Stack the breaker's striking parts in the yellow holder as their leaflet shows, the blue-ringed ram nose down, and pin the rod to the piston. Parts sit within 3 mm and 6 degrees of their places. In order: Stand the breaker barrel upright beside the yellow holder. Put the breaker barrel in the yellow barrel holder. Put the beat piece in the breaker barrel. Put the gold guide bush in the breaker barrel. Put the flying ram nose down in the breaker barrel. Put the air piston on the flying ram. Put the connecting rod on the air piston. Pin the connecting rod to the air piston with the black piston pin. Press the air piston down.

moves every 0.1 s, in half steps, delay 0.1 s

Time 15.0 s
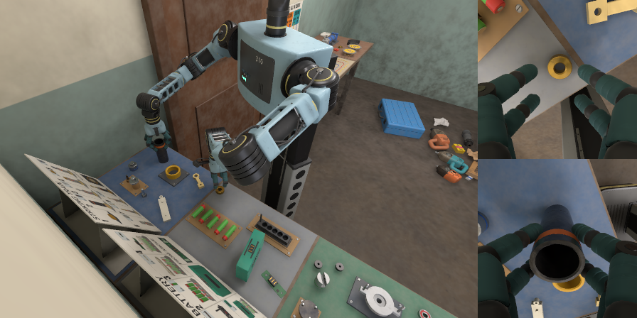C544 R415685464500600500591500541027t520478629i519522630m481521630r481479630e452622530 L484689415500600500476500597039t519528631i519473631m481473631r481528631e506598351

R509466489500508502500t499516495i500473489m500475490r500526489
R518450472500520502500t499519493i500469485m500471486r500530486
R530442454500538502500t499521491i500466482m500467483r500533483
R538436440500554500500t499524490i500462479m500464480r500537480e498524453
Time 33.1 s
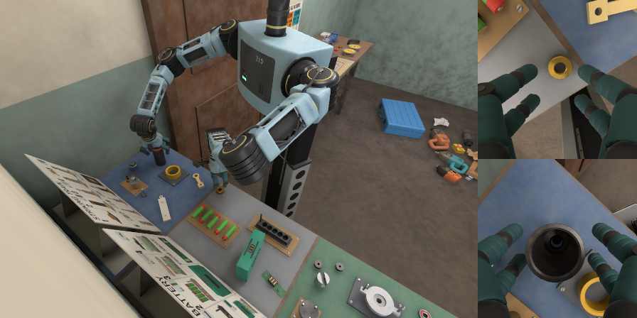C544 R413686459499592538600500503068t519458631i519542631m481542631r481458631e435606506 L484689415500600500476500597039t519528631i519473631m481473631r481528631e506598351

R501494504476540501500t500503500i500495500m500496500r500505500
R502496502475540503500t500511499i500484498m500484498r500515498
R501496504475542505500t500499500i500503500m500503500r500496500
R502496502475542505500
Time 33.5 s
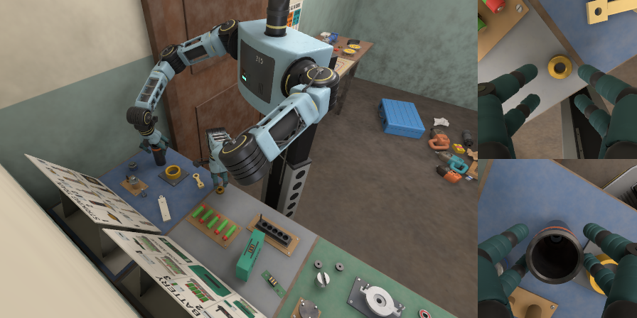C544 R413686459505597524598500480047t519467631i519530630m481531631r481470630e436606513 L484689415500600500476500597039t519528631i519473631m481473631r481528631e506598351

R504496502477542507500t500496501i500507501m500506501r500493501
R504496502477540509500
R504494501479540509500t500501500i500500501m500499500r500501500
R504496502479538509500i500499500m500499500
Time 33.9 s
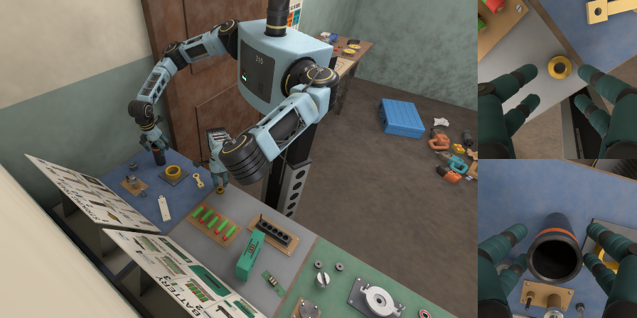C544 R413685459504599510590501457058t519463631i519537631m481537631r481463631e438606521 L484689415500600500476500597039t519528631i519473631m481473631r481528631e506598351

R504496501483534508500t500502500i500496500m500496500r500504500
R504498501487526508500t500507499i500489498m500489498r500511499
R502498500491518505500t500501500i500499500m500499500r500501500
Ri500502500m500502500r500498500
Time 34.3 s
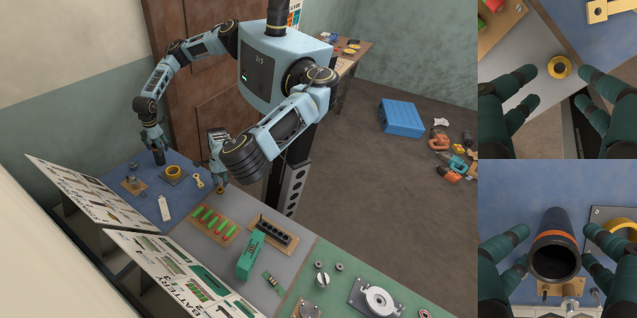C544 R413685459500600501582500442047t519467631i519531630m481530631r481469630e439605526 L484689415500600500476500597039t519528631i519473631m481473631r481528631e506598351

hold
Rm500503500
hold
R504498501
Ri500499500m500499500r500501500
R502500500t500506499i500491499m500491499r500509499
R500504500t500505500i500495500m500495500r500505500
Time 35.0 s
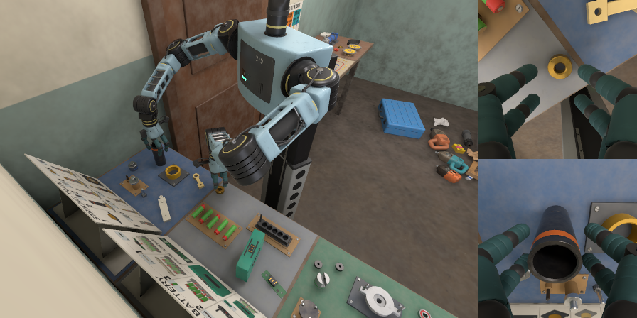C544 R413685459500600500581500441053t519465631i519535631m481535631r481465631e440605527 L484689415500600500476500597039t519528631i519473631m481473631r481528631e506598351

R500506500t500512500i500488500m500488500r500512500
R500508500t500511501i500489501m500489501r500511501
Rt500509500i500492500m500492500r500508500
Rt500507497i500487496m500487496r500513496
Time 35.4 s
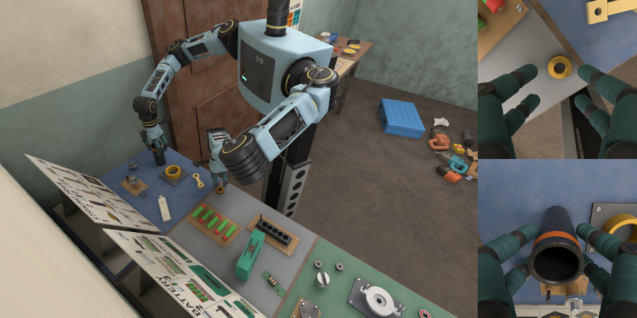C544 R413686459500600500581500441031t519476631i519524631m481524631r481476631e440606526 L484689415500600500476500597039t519528631i519473631m481473631r481528631e506598351

Rt500517492i500472487m500472487r500528487
Rt500525488i500461478m500461478r500539478
Ri500463479m500463479
Rt499523490
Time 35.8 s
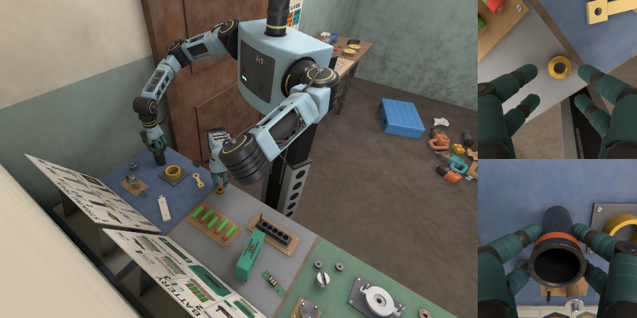C544 R413686459500600500581500441026t519479629i519521630m481521630r481478630e440606526 L484689415500600500476500597039t519528631i519473631m481473631r481528631e506598351

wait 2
R504490501
R504482501
R502474500
R502470498500500502500
R504476499
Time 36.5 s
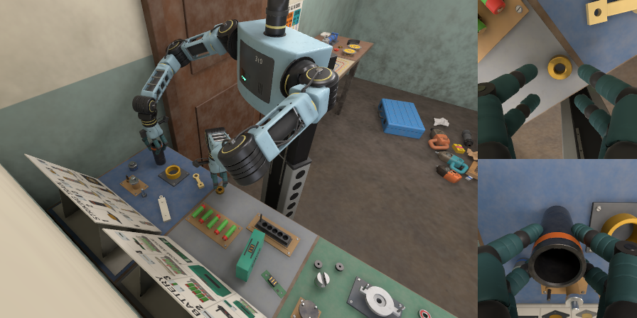C544 R413684459500600500581500441026t519479629i519521630m481521630r481478630e440605527 L484689415500600500476500597039t519528631i519473631m481473631r481528631e506598351

R504480499
hold
hold
hold
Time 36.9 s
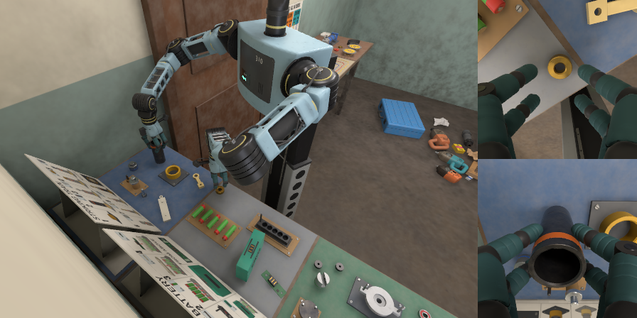C544 R413682459500600500581500441026t519479629i519521630m481521630r481478630e439604527 L484689415500600500476500597039t519528631i519473631m481473631r481528631e506598351

hold
R506482497500504500500
R513470492500508500500
R523456481500520500500
R532452470500530500500
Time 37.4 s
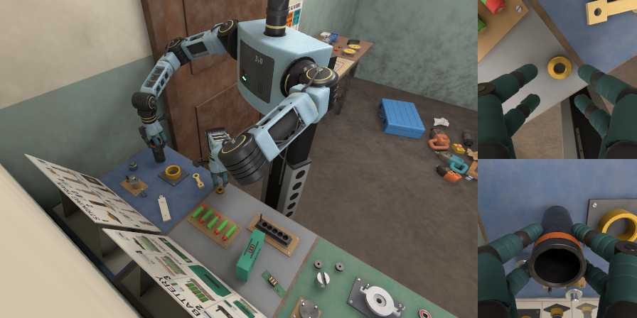C544 R414679458500600500578500438026t519479629i519521630m481521630r481478630e439604528 L484689415500600500476500597039t519528631i519473631m481473631r481528631e506598351

R535454462500540500500
R537462460500546500500e489498476
R535470464500548500500
R534474468500548500500
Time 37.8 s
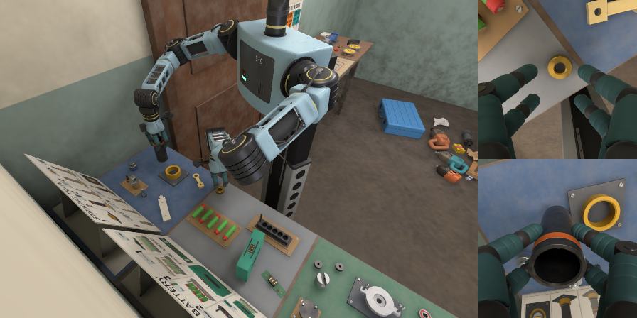C544 R419674452500600500560500420026t519479629i519521630m481521630r481478630e438603525 L484689415500600500476500597039t519528631i519473631m481473631r481528631e506598351

R532478470500548500500
R532480470500548500500
R530484470500548500500
R530484470500550500500
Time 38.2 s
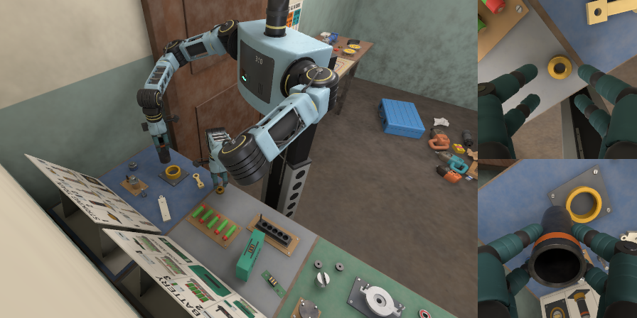C544 R424671447500600500536500407026t519479629i519521630m481521630r481478630e437605522 L484689415500600500476500597039t519528631i519473631m481473631r481528631e506598351

R530488472500550500500
R533488466500546500500e522562471
R533494466500544500500e564626460
R530500472500544500500e597656452
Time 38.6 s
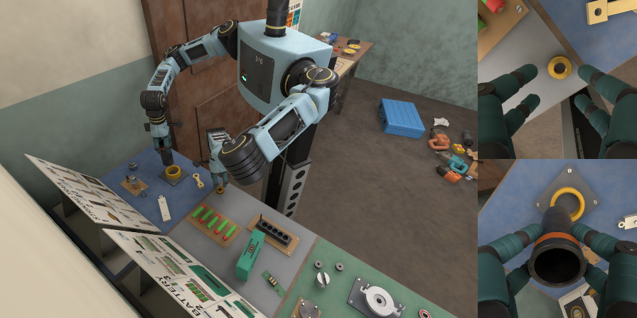C544 R429670441500600500510500400026t519479629i519521630m481521630r481478630e440614517 L484689415500600500476500597039t519528631i519473631m481473631r481528631e506598351

R522510485500540500500e596632456
R517516494500532500500e575588465
Re545548478
Rt499522491i501463479m501464480
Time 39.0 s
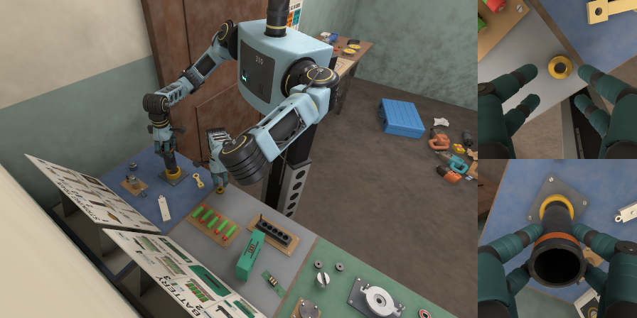C544 R432672439501600500490500400026t519479629i519521630m481521630r481478630e454632511 L484689415500600500476500597039t519528631i519473631m481473631r481528631e506598351

hold
hold
R504494501
hold
hold
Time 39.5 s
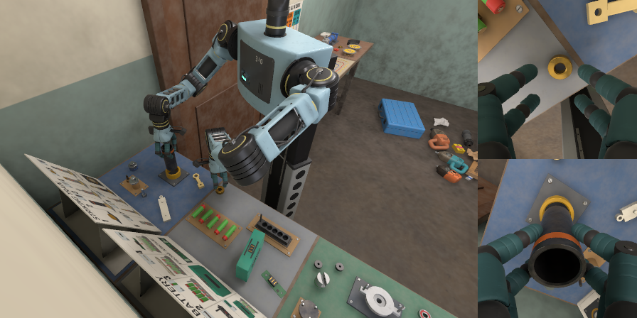C544 R432673439500600500490500401026t519479629i519521630m481521630r481478630e455633510 L484689415500600500476500597039t519528631i519473631m481473631r481528631e506598351

hold
R504494502502502500500
hold
hold
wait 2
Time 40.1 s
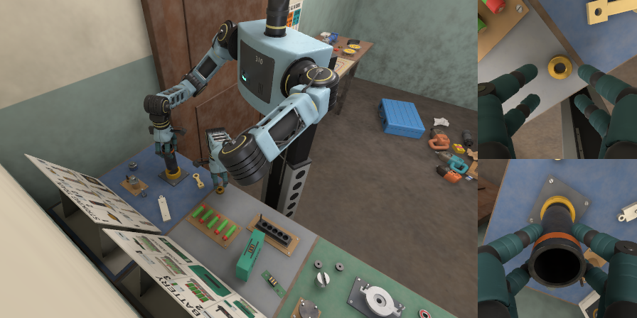C544 R432673439500600501489501401026t519479629i519521630m481521630r481478630e455633510 L484689415500600500476500597039t519528631i519473631m481473631r481528631e506598351

R504498501
R504504501
R504508501498500502500
R504508501
R504508501
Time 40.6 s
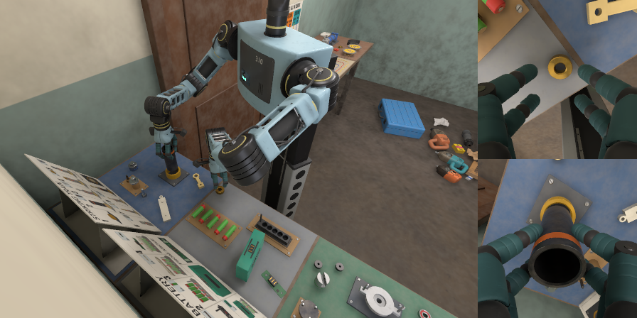C544 R432675439500600500489500401026t519479629i519521630m481521630r481478630e455633511 L484689415500600500476500597039t519528631i519473631m481473631r481528631e506598351

R504508501
R504508501i501463479m501464480r501538478
R502508500
R502508500
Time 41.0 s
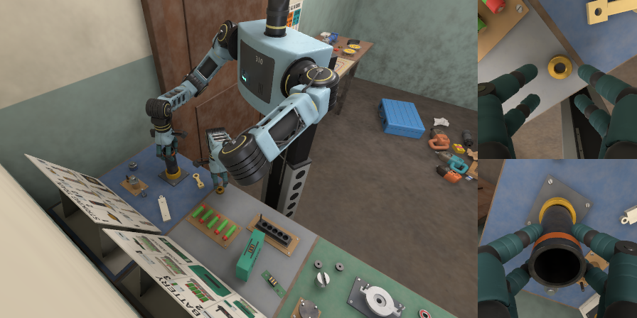C544 R432677439500600500489500401026t519479629i519521630m481521630r481478630e456633511 L484689415500600500476500597039t519528631i519473631m481473631r481528631e506598351

R502508500
R504508501500500502500
R504508501
R504510501
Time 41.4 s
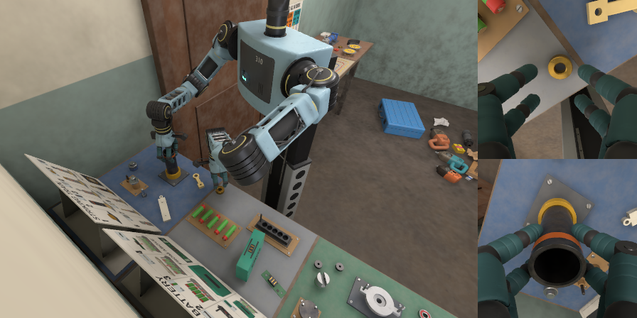C544 R432680439499600500489499401026t519479629i519521630m481521630r481478630e457634512 L484689415500600500476500597039t519528631i519473631m481473631r481528631e506598351

R504508501
R504508501t499521492i501463479m501464480r501538478
R504508501i501463479m501464480r501538478
R502508500i501463479m501464480r501538478
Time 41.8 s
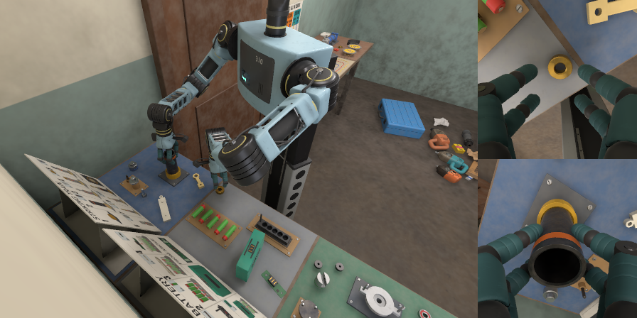C544 R432682439499600500489499401027t519478630i519521630m481521630r481478630e457634512 L484689415500600500476500597039t519528631i519473631m481473631r481528631e506598351

R502508500i501463479m501464480r501538478
Ri501463479m501464480r501538478
R504504501t499517494i501471486m501472486r501530485
Rt500506499i500489497m500490497r500511497
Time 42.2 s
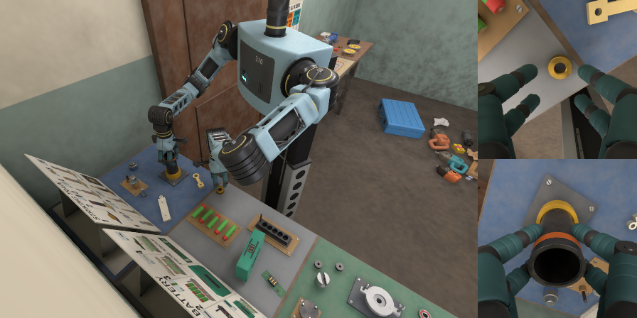C544 R432684439499600500489499401027t519478630i519521630m481521630r481478630e458635512 L484689415500600500476500597039t519528631i519473631m481473631r481528631e506598351

Rt500499500i500501500m500501500r500499500
Rt500497500i500503500m500503500r500497500
Rt500496500i500504500m500503500r500496500
hold
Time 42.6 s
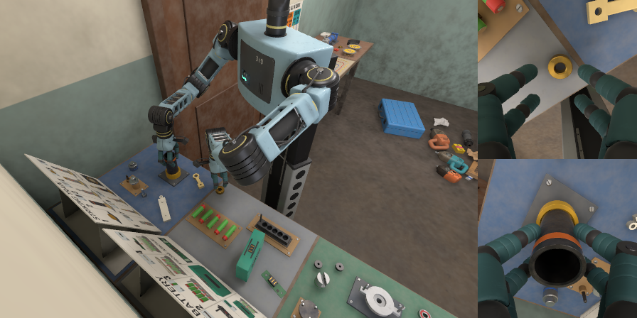C544 R432684439499600499489499401034t519475630i519525631m481525631r481474631e458634512 L484689415500600500476500597039t519528631i519473631m481473631r481528631e506598351

Rt500499500m500501500
hold
R502498500
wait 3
R502482500
R502464500
R498438498
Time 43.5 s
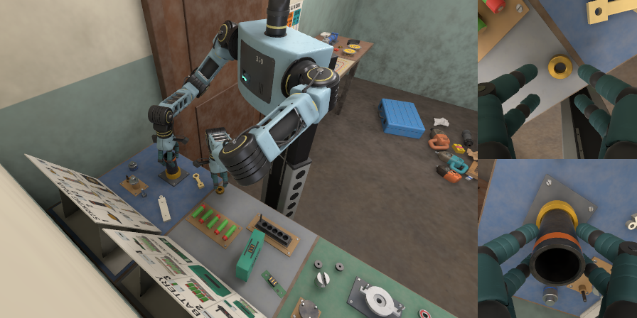C544 R432682439499600499489499401036t519474630i519526631m481526631r481473631e457634512 L484689415500600500476500597039t519528631i519473631m481473631r481528631e506598351

R491422495t500499500i500502500m500502500r500499500
R470424484t500498501
R447440473m500502500
R423474458500500498500m500502500r500499500
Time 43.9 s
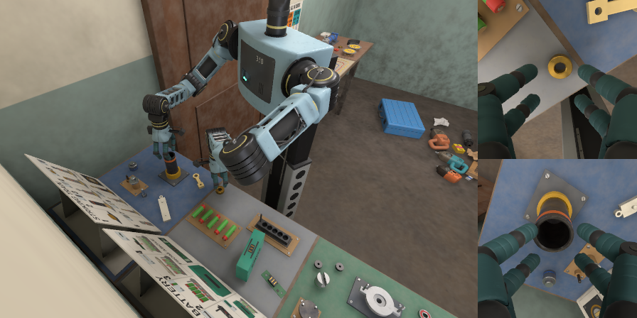C544 R428670437499600499489499401039t519472631i519528631m481528631r481472631e453631508 L484689415500600500476500597039t519528631i519473631m481473631r481528631e506598351

R406506449t500499500i500501500
R396534444
R396552446500500500500
R402560449
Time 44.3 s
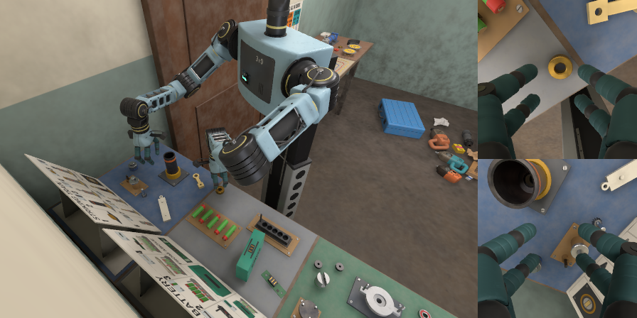C544 R411674428501600500489500401041t519471631i519529631m481529631r481472631e447626495 L484689415500600500476500597039t519528631i519473631m481473631r481528631e506598351

R409558454
R426546462
R445530473
R470516484
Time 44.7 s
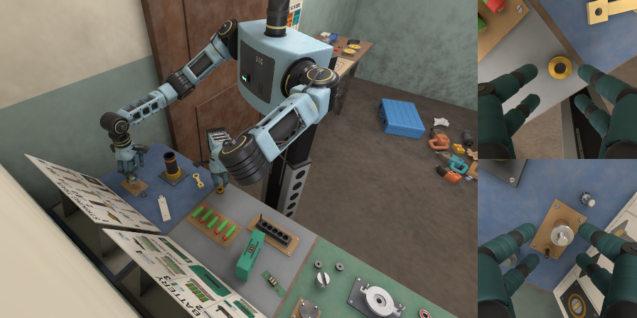C544 R398682421502600500489501401041t519471631i519529631m481529631r481472631e445619480 L484689415500600500476500597039t519528631i519473631m481473631r481528631e506598351

R487506494
hold
hold
hold
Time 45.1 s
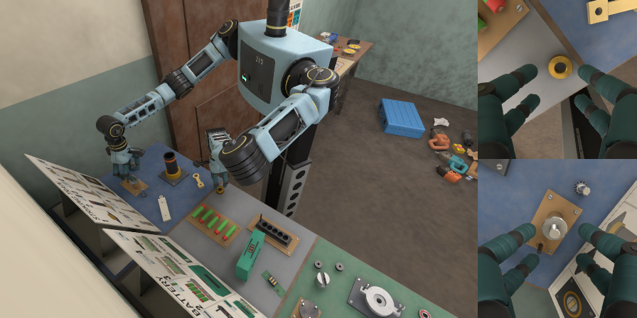C544 R396683420500600500489500401041t519471631i519529631m481529631r481472631e445617478 L484689415500600500476500597039t519528631i519473631m481473631r481528631e506598351

hold
R502508502t500502500i500497500m500496500r500503500
R501518504t500506499i500491499m500491499r500509499
R503534506t500502500i500497500m500497500r500503500
R503544506t500506499i500491498m500492498r500509498
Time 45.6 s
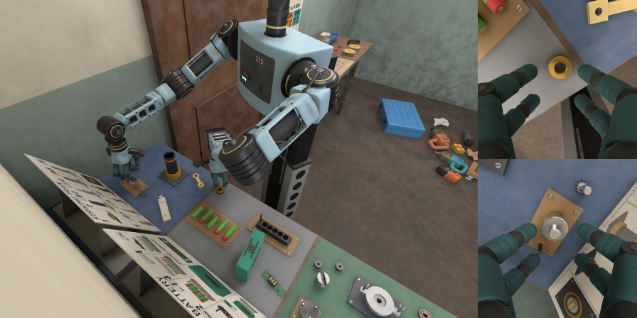C544 R395685420500600500489500401034t519475630i519524630m481524630r481476630e446618477 L484689415500600500476500597039t519528631i519473631m481473631r481528631e506598351

R503548506t500501500i500499500m500498500r500501500
R501544504t500505500i500493499m500493499r500507499
R502536502t500499501i500503501m500503501r500497501
R504526502500502502500t500504501i500497501m500497501r500503501
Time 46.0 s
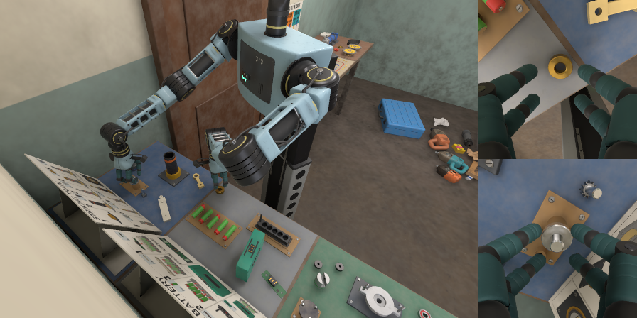C544 R395693421500600500489500401025t519478630i519520630m481519630r481481630e447617474 L484689415500600500476500597039t519528631i519473631m481473631r481528631e506598351

R504514502t500511500i500491501m500491501r500509501
R504504502500500500500t500512500r500510501
R502500500500498500500t500502499i500496499m500496499r500504499
Rt499504497i500490495m500491495r500509495
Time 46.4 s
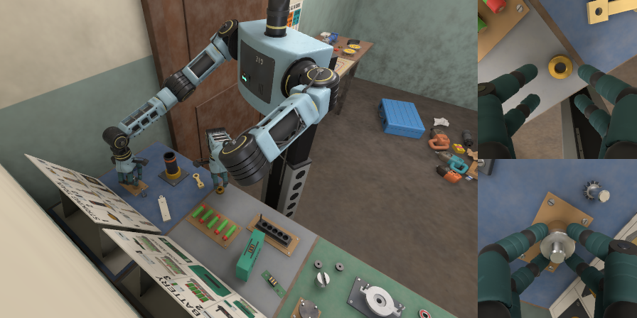C544 R395696421500600500488500401016t519484632i519517632m481516632r481484632e447616472 L484689415500600500476500597039t519528631i519473631m481473631r481528631e506598351

Rt499509494i500482491m500484491r500516491
R504498502t499507497i500489495m500490495r500511495
Rt500506498i500491496m500492497
Rr500509496
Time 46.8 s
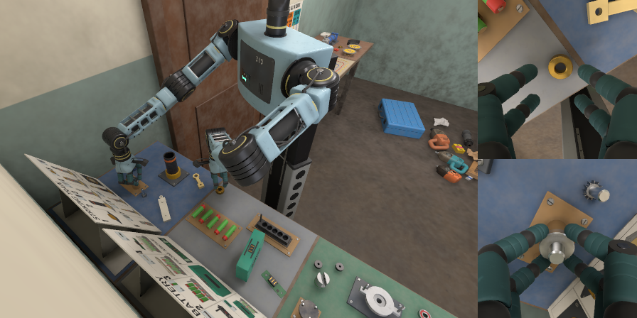C544 R395696421500600500489500401015t519484630i519515630m481514630r481485630e448616472 L484689415500600500476500597039t519528631i519473631m481473631r481528631e506598351

hold
hold
hold
hold
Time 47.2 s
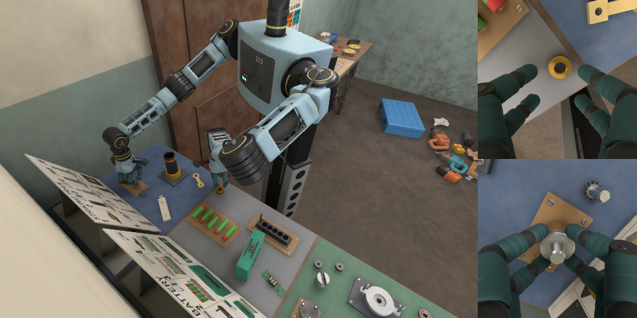C544 R395696421500600500489500401015t519484630i519515630m481515630r481485630e448617472 L484689415500600500476500597039t519528631i519473631m481473631r481528631e506598351

R503494504
hold
hold
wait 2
R504480502
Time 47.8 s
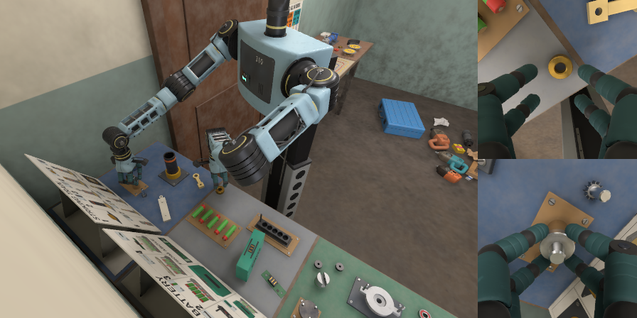C544 R395696421500600500489500401015t519484630i519515630m481515630r481485630e447617473 L484689415500600500476500597039t519528631i519473631m481473631r481528631e506598351

R504462502
R506444503
R511434506500498500500i500489496m500490496r500510496
R530424516500496500500t499507497i500487494m500488495r500512495
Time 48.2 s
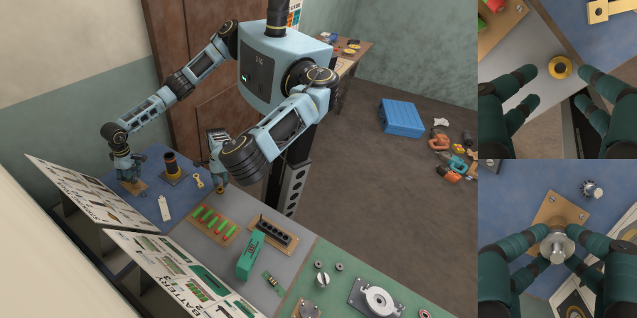C544 R396688421500600500489500401015t519484630i519515630m481515630r481485630e446618478 L484689415500600500476500597039t519528631i519473631m481473631r481528631e506598351

R551418527500490500500t499508497i500485494m500486494r500514494
R572412538500486500500t500509497i500484493r500515494
R585410545502480498500t500509497m500486494
R597410549502476498500i500485494e508522576
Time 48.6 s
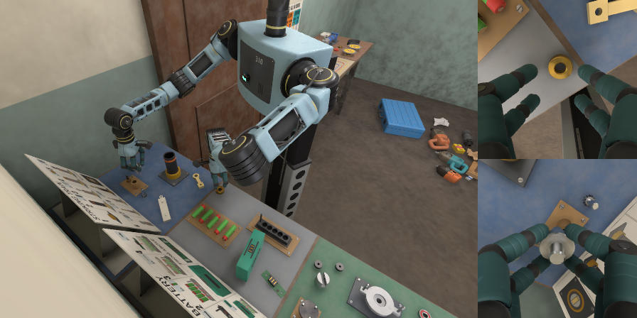C544 R405674426499600499496499400014t519484630i519515630m481514629r481485630e445623492 L484689415500600500476500597039t519528631i519473631m481473631r481528631e506598351

R602416552502472498500
R606426552502468498500
R604440552502468496500
R593468546502472496500
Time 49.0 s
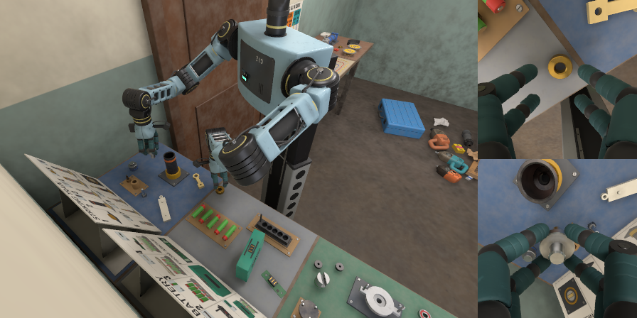C544 R422662434498600499513500401014t519485630i519515630m481514629r481485630e447626505 L484689415500600500476500597039t519528631i519473631m481473631r481528631e506598351

R574498538502478496500
R548530522502484496500
R525548511
R512554504500496498500
